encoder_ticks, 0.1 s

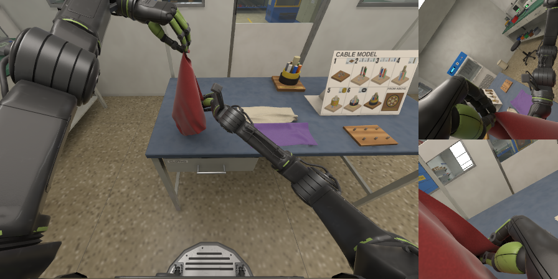R joints 49 15 -51 92 7 -48 114, 637 48 952, 43 82 -39, 89 -45 4, 0, tips 15 45 125, 24 52 126, 3 50 126, -13 47 122, -27 49 109. L joints 106 5 -41 3 109 -106 -93, 601 82 1162, 12 -50 -86, 32 84 -45, 0, tips 16 -45 122, 21 -58 125, 4 -56 125, -13 -52 121, -27 -54 109. Torso joints 351. Base. Head 0 48. Camera 103 0 1318, 67 0 -74, 0 -100 0
2610,2223,1463,3096,2128,1496,3346,0,15,45,125,24,52,126,3,50,126,-13,47,122,-27,49,109,3256,2105,1580,2078,3287,844,985,0,16,-45,122,21,-58,125,4,-56,125,-13,-52,121,-27,-54,109,351,0,0,2048,2049,2594

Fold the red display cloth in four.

2622,2240,1456,3098,2152,1497,3327,0,17,68,115,20,37,120,4,44,122,-13,47,122,-27,49,109,3173,2173,1597,2294,3305,888,1093,0,18,-59,115,20,-45,120,4,-52,122,-13,-53,121,-27,-54,109,353,0,0,2048,2049,2594
